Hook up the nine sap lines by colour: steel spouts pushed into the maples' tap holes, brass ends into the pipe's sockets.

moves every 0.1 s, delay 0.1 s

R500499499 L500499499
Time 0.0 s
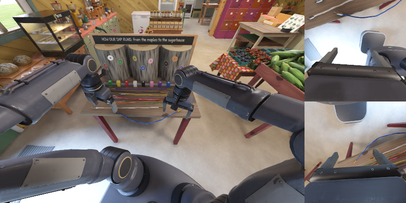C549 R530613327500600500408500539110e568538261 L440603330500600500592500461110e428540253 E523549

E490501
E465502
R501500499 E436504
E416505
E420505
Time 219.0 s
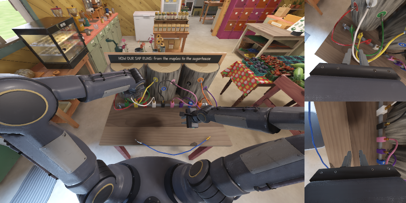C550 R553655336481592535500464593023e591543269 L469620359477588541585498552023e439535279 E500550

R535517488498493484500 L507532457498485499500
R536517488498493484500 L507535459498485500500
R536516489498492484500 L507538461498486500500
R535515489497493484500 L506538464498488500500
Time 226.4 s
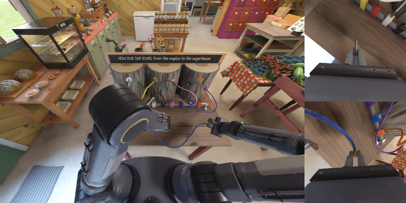C550 R598664334496582557546451574012e607554253 L496658334471586542585503552014e482542278 E500550

R495490508507510515500e516517480 L517488511500511499500
R495490508508510515500e522526473 L517488512500511499500
R496491507507510516500e520526475 L518488511500511499500
R495491507507510516500e514521482 L518489512500511499500
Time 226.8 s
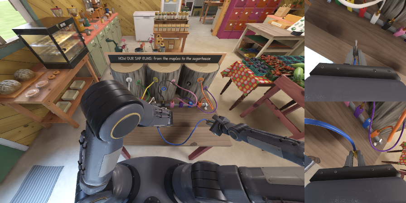C550 R597660337489575565563455563012e612560246 L502654338478586545592502540014e480541279 E500550

R494490509507510516500e512520485 L518489512500511499500
R494490508507510516500 L518489512500511499500
R495491508507510516500 L520489512500511499500
R496491507506509515500 L519490512500511499500
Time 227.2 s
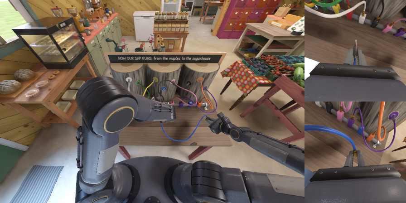C550 R595656341483565574581466548012e618568239 L510649344487587548597501524014e477541282 E500550

R495490508506510515500 L519490511500511499500
R496490507507510515500e506511497 L516490510501510499500
R495491507507509515500e507512497 L515491509501509499500
R496491506506508515500 L513492507500507500500
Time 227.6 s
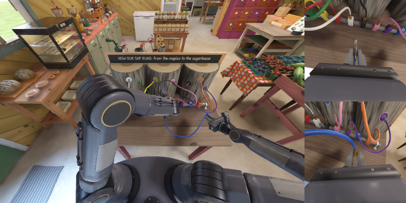C550 R593653345481552583593484532012e622576236 L519645350496587550600500507014e475542285 E500550

R497492506505508513500 L510494505500506500500
R498493504504506509500 L507495504500504499500
R497495503503504506500 L504497503500503499500
L502498501
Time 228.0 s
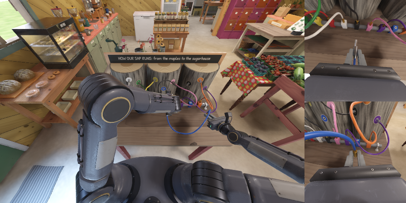C550 R593650347481544588597497522012e623578235 L523643352500587550600500500014e474542287 E500550

hold
hold
hold
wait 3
R498499505503502500500 L499499503
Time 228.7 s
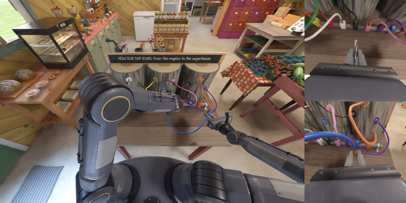C550 R592650348481542589598499521012e623579236 L524643352501587550600499499014e474542287 E500550

R498500512506504499500 L500500509
R497500521509506498500 L500502516
R498500527512509497500 L501502520
R498501532514511497500 L501502522
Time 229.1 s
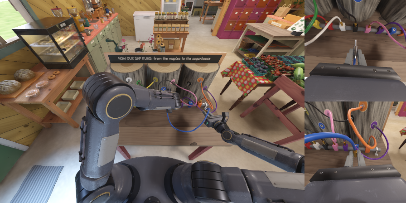C550 R592650356490531594599495512012e626580249 L525643358501587549600500499014e475545291 E500550

R498502533515511496500 L501502523501500500500
R498503533513510496500 L501502522
R497504532510509495500 L501501522
R497506532507507495500 L501502523
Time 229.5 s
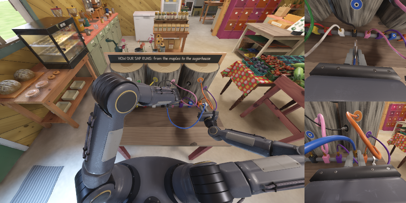C550 R591652370505514599599489497012e630596267 L525644368501587550600500499014e476549297 E500550

R498508533504506494500 L500502523
R499510532501504494500 L501502523
R499511531499503494500 L501502523
R499512529496502496500 L500503523
